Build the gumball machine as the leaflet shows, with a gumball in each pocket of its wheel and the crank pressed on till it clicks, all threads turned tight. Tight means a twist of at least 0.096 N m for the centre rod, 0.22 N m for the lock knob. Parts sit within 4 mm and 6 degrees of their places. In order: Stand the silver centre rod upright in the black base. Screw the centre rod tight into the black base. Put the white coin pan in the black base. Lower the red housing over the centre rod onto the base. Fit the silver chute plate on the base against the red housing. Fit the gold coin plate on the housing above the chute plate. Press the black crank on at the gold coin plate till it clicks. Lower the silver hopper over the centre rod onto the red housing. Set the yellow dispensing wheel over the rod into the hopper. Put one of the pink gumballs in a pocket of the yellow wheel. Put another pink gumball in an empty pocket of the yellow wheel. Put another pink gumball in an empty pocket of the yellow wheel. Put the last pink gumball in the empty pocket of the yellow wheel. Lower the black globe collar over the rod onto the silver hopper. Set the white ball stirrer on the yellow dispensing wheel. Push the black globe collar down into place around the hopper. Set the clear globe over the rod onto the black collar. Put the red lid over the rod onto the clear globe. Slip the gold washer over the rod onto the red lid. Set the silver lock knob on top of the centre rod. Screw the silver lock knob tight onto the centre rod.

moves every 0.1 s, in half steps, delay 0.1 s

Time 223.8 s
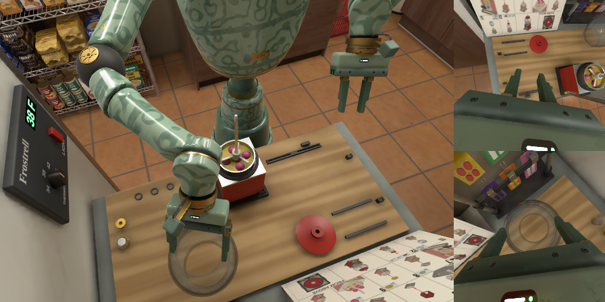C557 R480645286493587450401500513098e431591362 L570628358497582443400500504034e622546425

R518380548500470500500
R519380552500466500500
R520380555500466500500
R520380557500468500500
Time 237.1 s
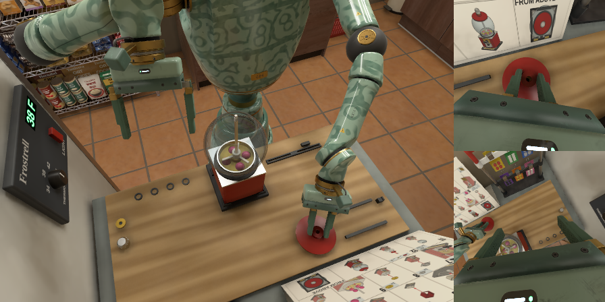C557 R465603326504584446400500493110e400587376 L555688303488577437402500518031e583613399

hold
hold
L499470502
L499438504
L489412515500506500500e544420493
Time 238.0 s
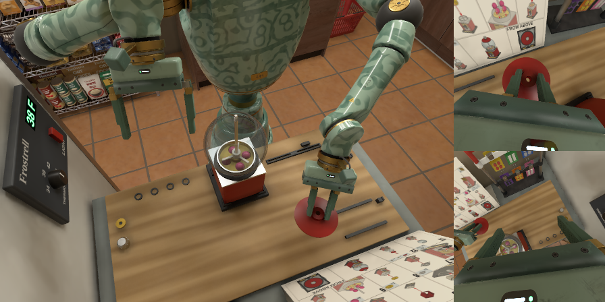C557 R465603326504584446400500492110e400587376 L549661311482577438404500528031e596590399

L460390552500520500500
Re500498500 L461390550500520500500e522420522
L463388549502520501500
L466386548502522501500
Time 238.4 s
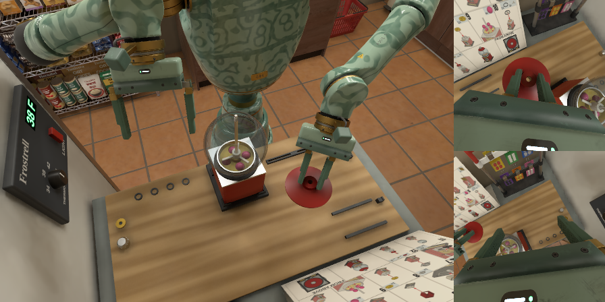C557 R465603326504584446400500492110e400587376 L541639321474577441409500541031e602574403

L469384549500522500500
L468384548500524500500
L463390551500524500500e508448526
L447406552500524500500e500454521
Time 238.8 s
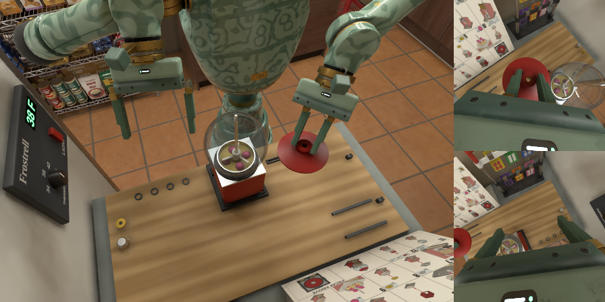C557 R465603326504584446400500493110e400587376 L534616331465577446417500555031e605562409

L438424556500522500500e487460513
L446448544502516501500
L464468528501510503500
L481484513
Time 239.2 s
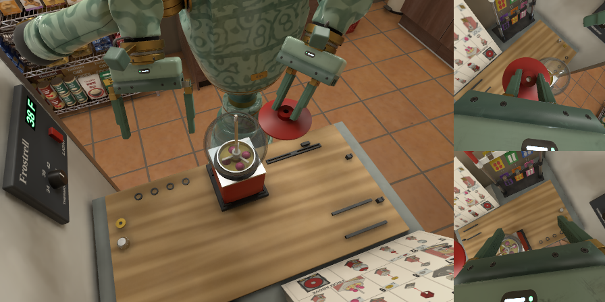C557 R465603326504584446400500493110e400587376 L523604340459577451424500565031e603556411

L496496507500502500500
L499498502
hold
hold
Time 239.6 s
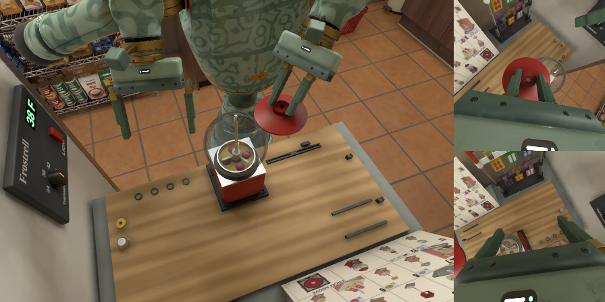C557 R465603326504584446400500493110e400587376 L523604341458577452424500565031e603556411

hold
hold
L468500509
L432500516
L406500518498498499500e430474484
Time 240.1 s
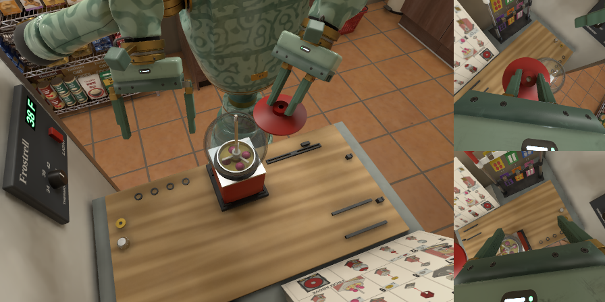C557 R466603326504584446400499493110e400587376 L519604342458577452424500566031e598555409

L404500517e425474486
L426506516e439484489
L454510512e463496492
L481508507499500502500e482498496
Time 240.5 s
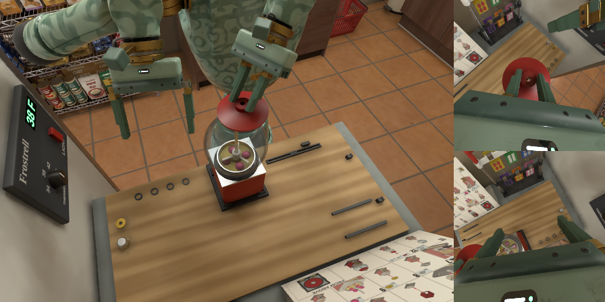C557 R465603326504584446400500493110e400587376 L501605345459577451424501565031e585551407

R502498501
hold
hold
hold
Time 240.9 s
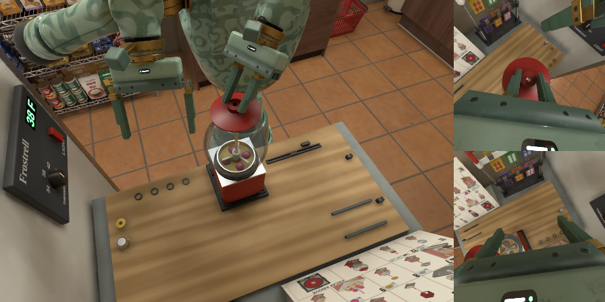C557 R465603326504584446400500493110e400587376 L500606345458576451424500565031e584551407

L500502500
L500508500
L499510502
L501510503
L501510503
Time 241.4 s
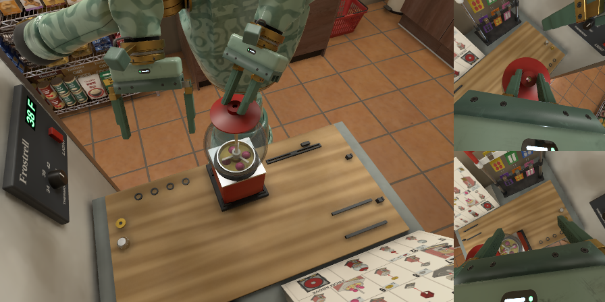C557 R465603326504584446400500493110e400587376 L500608345458576451424500565031e584552406

L501510503
L499510502
L499510502
L499510502
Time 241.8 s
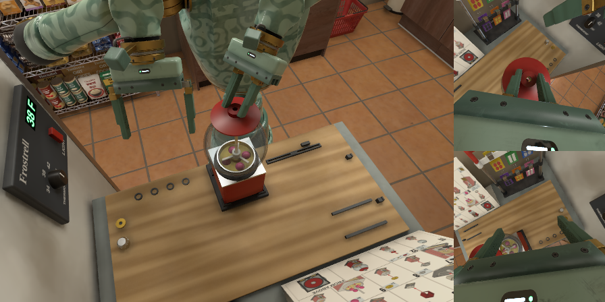C557 R465603326504584446400500493110e400587376 L500610345458576451424500565031e584553406

L499510502
L500510500
L500510500
L499510502
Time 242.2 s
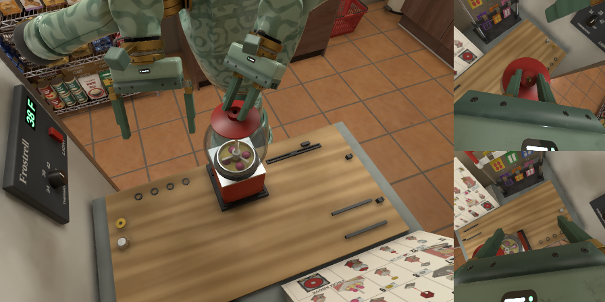C557 R465603326504584446400500493110e400587376 L500613345458576451424500565031e584554405

L499512502
L499512502
L499510502
L499510502
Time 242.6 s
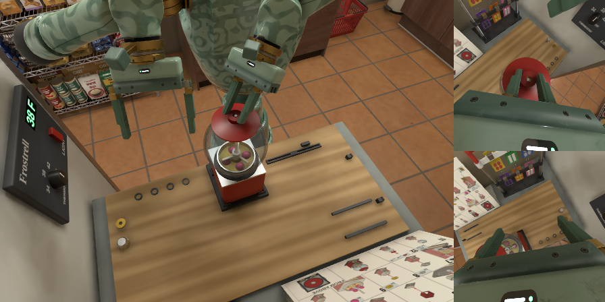C557 R465603326504584446400500493110e400587376 L500615345459577451424500565031e584555404

L499510502
L499510502
L499510502
L500510500
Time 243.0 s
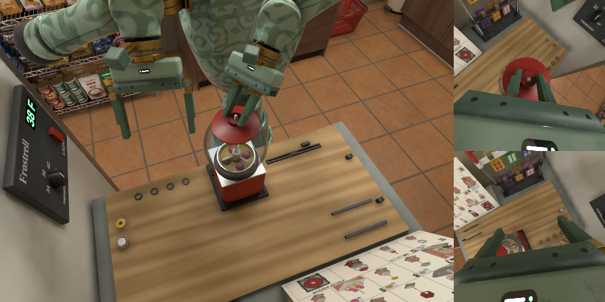C557 R465603326504584446400500493110e400587376 L500618345459576451424500565031e584556404

L500510500
L499510502
L499498502
hold
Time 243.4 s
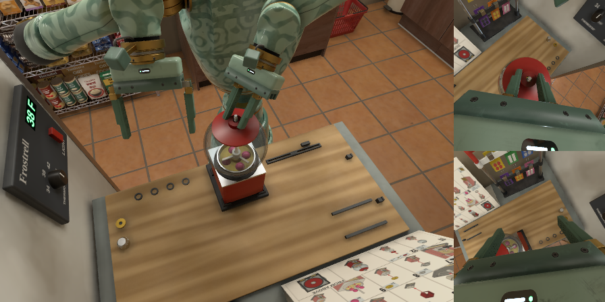C557 R465603326504584446400500493110e400587376 L500619345458576450424500565031e584557404

hold
hold
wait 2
R480528496502524501494 L499498502500500500515
R459558489504548499500 L501494503
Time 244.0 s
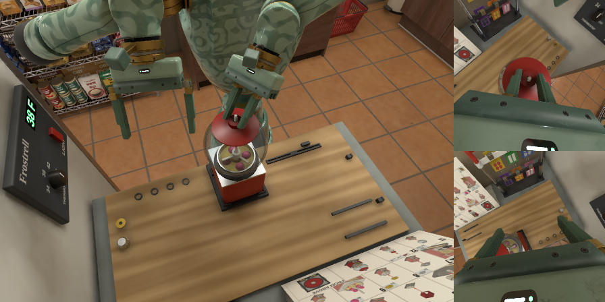C557 R464605326500584446400499498104e400587376 L500619345459576451424500565042e584557404

R447576487504562499494 L511472512
R443582488504568499500 L522446524
R444582490505570497494 L534430530500498500500
R444584490505570497500 L548438528500492500500
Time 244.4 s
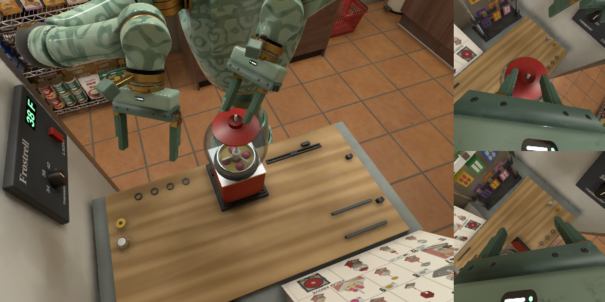C557 R454620323480586453408500539092e400590377 L503611348459576451424500565046e589551408

R444584490505570497494 L572486506503476499500e533464536
R445586489505572497500 L596538483505460497500e524478524
R447584489504572495494 L610566470505450497500
R449584490504570495500 L613570469505450497500
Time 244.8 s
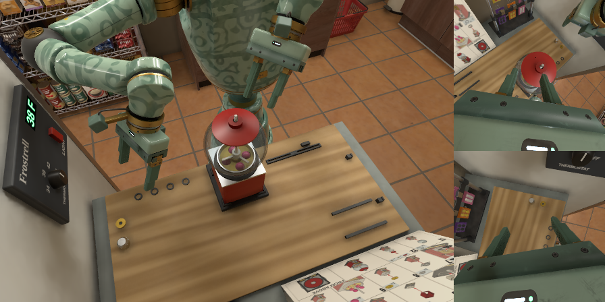C557 R442638321462588471439500579080e401594375 L519612348470578445412500548046e595547413

R450582492502570494494 L612570473505450497500
R450584492502570494500 L611570475507450498500
R450584492500570494494 L605566475507452498500
R452584491499570496500 L598562477505456497500
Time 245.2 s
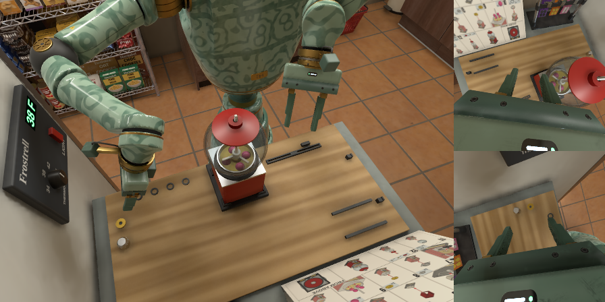C557 R431656319457590494486499599068e404598373 L542626342491580441401499514046e599550412

R453584489499570496494 L574546484503466499500
R455584490498568493500 L547530490503478499500
R455584490496568492494 L523514495
R457578490496564494500
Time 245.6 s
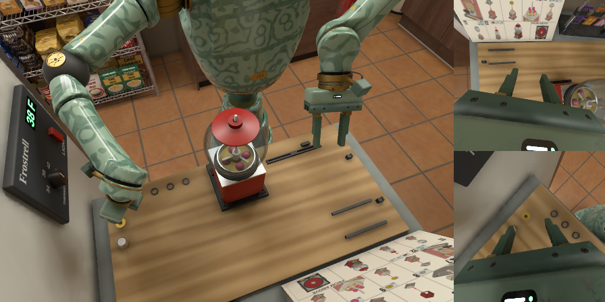C557 R421674317462591515536500593056e409605370 L556635338504582443400500492046e600554411

R467562491497552497494
R479540493497534497500 L499498502
R493518496496518499496
R498506499498506499500
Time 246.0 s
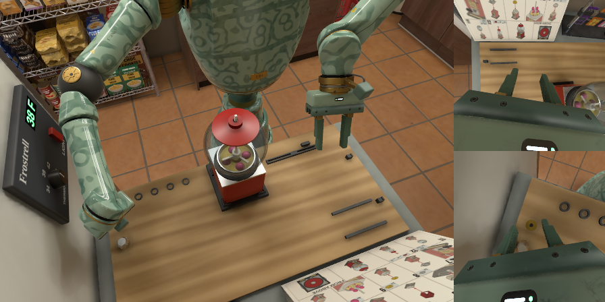C557 R415686315471593525565500576046e414610368 L556635338504582443400500492046e600554411

hold
hold
hold
hold
hold
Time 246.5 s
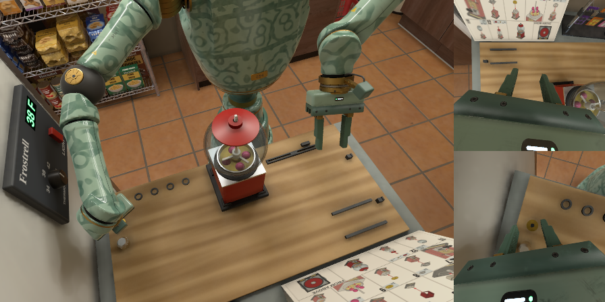C557 R415686315471593525566500575046e414610368 L556635338504582443400500493046e600554411

R499516504500498500500
R498534508
R497538510500498500500
R496528507500498500500
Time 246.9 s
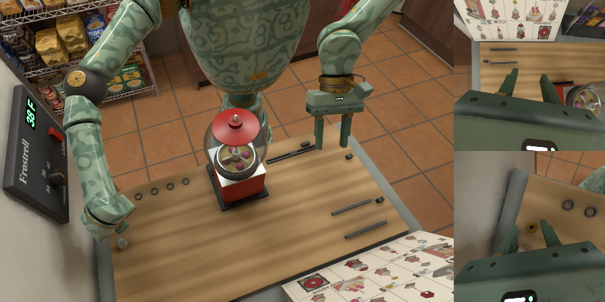C557 R415692316471593524565500576046e415612368 L556635338504582443400500493046e600554411

R499514504
hold
hold
R500498500500500500460
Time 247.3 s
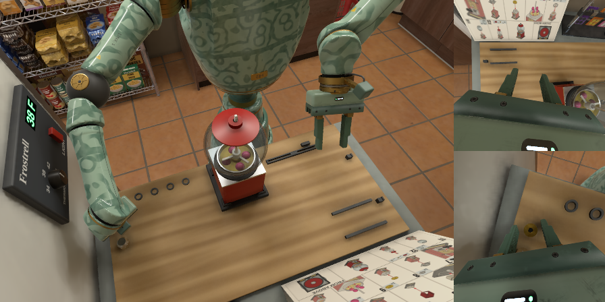C557 R415693317471593524564500577046e415613368 L556635338504582443400500493046e600554411

R499498502500500500460
R499498502500500500460
R498500499
hold
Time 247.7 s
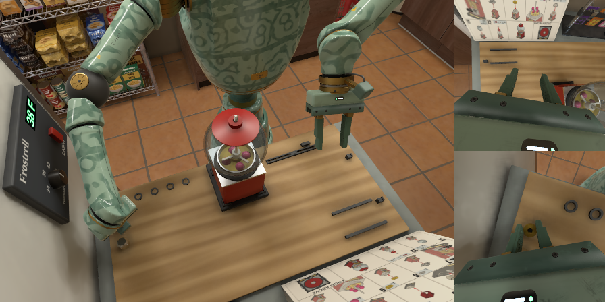C557 R414693317471593524564500577027e415613368 L556635338504582443400500493046e600554411

hold
R502470501500498500500
R507440504500494500500
R524420512500474500500
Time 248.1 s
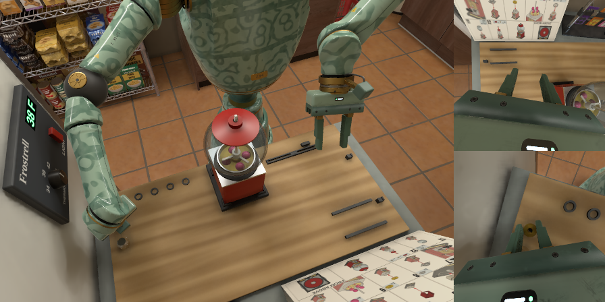C557 R415688317471593523563500578027e412610369 L556635338504582443400500493046e600554411

R544418520500450500500
R558420523500436500500
R563422525502432501500
R565424525502432501500e483466507
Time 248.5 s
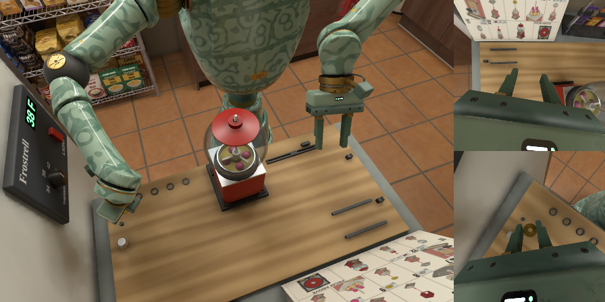C557 R426671321464593509527501596027e405603373 L556635338504582443400500493046e600554411

R565424525502430501500
R565426525502430501500
R568426524502430501500
R568426524502430501500
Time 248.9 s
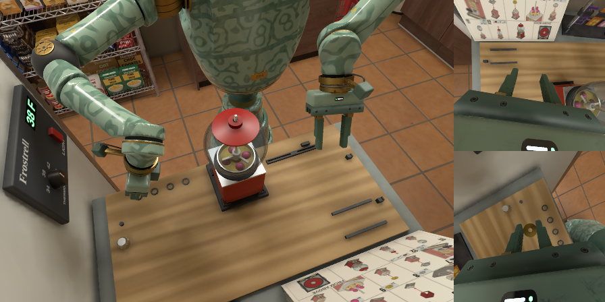C557 R439656326463593491477500597027e402597375 L556635338504582443400500493046e600554411

R570426525502430501500
R570426525500430500500
R570426525500430500500
R570428525500430500500
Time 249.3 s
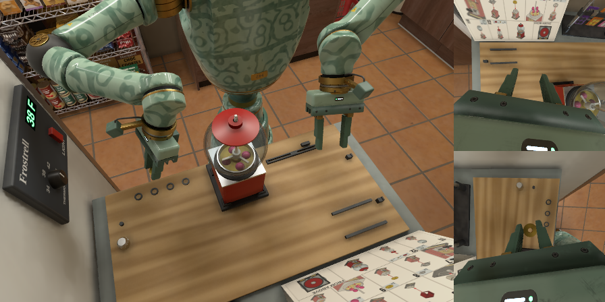C557 R454640330472592474433500574027e403593374 L556635338504582443400500493046e600554411

R572430525500432500500
R573432528503432499500
R572434530502432501500
R572438530500432500500
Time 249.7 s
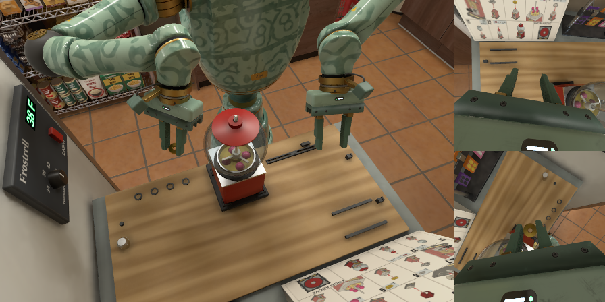C557 R469626336487593465406500533027e406590371 L556635338504582443400500493046e600554411

R574440532500430500500
R572442532501430498500
R567448532501434498500
R555462526500446500500
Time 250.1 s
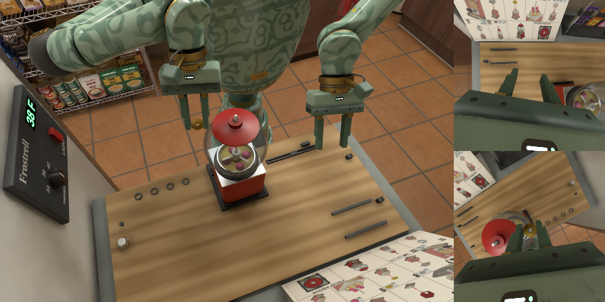C557 R485613343508593463402500479027e412587366 L556635338504582443400500493046e600554411

R538474519500462500500
R520486511501480498500
hold
R499500502500500500500
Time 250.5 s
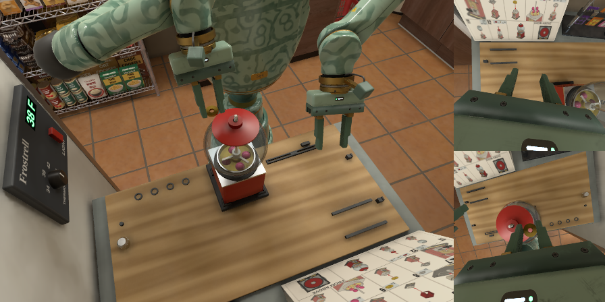C557 R489611345513593465406500466027e415587365 L556635338504582443400500493046e600554411

hold
R500500500
hold
hold
hold
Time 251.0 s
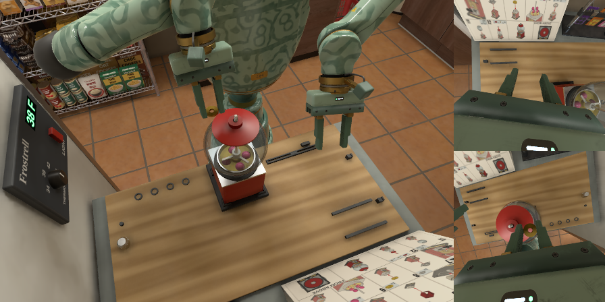C557 R489611344512593465406500467027e415587365 L556635338504582443400500493046e600554411

R520502502
R541504503
R556504501
R556504501497500501500
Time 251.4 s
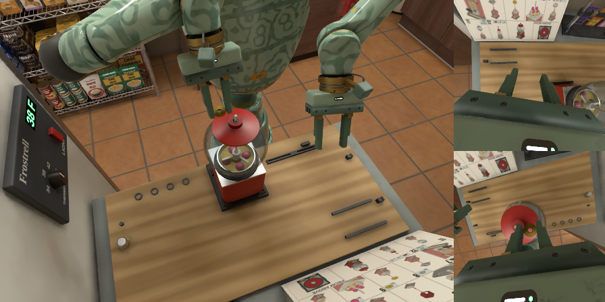C557 R497612345512593465406500467027e421586361 L556635338504582443400500492046e600554411

R539508502
R520512502
hold
R501502503
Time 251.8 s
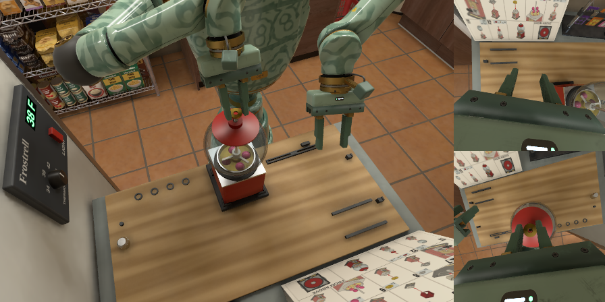C557 R501614345512593464406499467027e427586359 L556635338504582443400500493046e600554411

hold
hold
R499502502
R500506500
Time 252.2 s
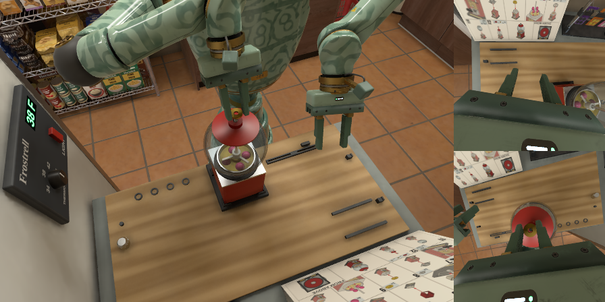C557 R502614345512592464406499467027e427586359 L556635338504582443400500493046e600554411

R500510500
R500510500
R499512502
R499498502
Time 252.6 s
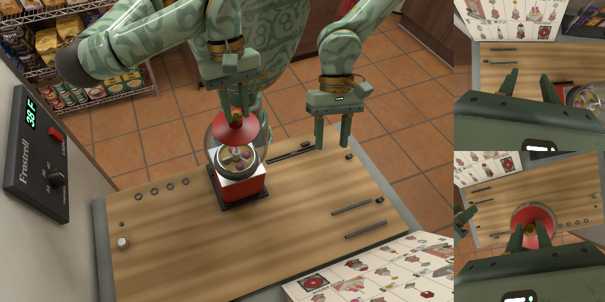C557 R502616345512592464406499467027e427588359 L556635338504582443400500493046e600554411

hold
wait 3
R500500500
hold
R499502502502498501500
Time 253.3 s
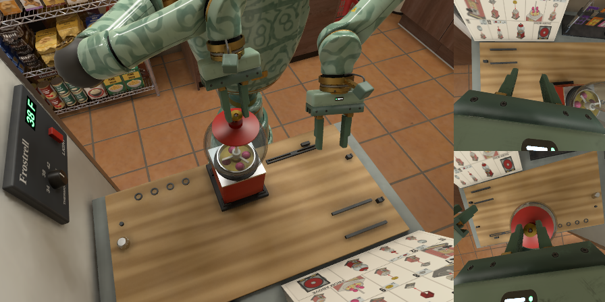C557 R502615345512593464406499467027e427587359 L556635338504582443400500493046e600554411

hold
R500502500
hold
hold
